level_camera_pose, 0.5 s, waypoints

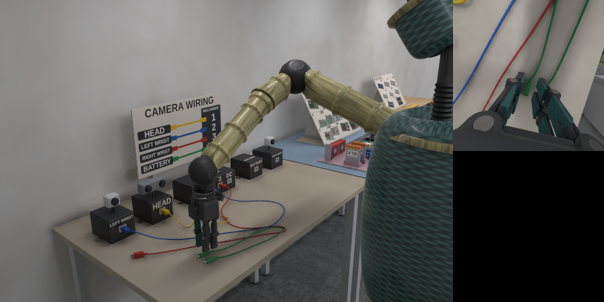R -79 620 1055, 0 100 -1, 57 -1 -82, 25. Base. Camera 1485, -1 30 95, 100 3 0
R480655514500600499557499418025 B500500500

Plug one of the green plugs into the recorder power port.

R480661514500600499559499419025
